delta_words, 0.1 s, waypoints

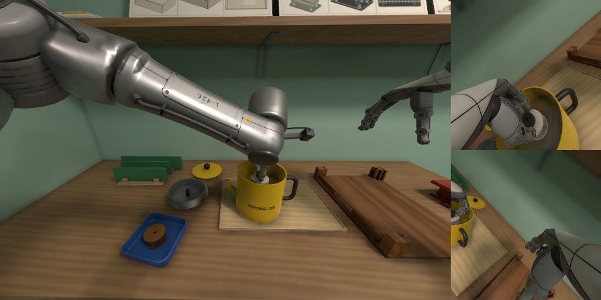R 433 119 381, 0 100 0, -24 0 97, 104, tips 9 -10 133, 25 112 135, 7 113 135, -11 113 131. L 113 259 404, 0 100 0, -14 0 -99, 33, tips 15 -26 134, 26 -75 135, 7 -76 136, -11 -43 71. Base. Head -14 24. Camera 411, 0 41 91, 100 0 0

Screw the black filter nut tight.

R left 2 away 1 tipaway 0 L left 3 away 1 ccw 12 close 7t501496500i500504500m500506499r500500500 B499500500 E499501
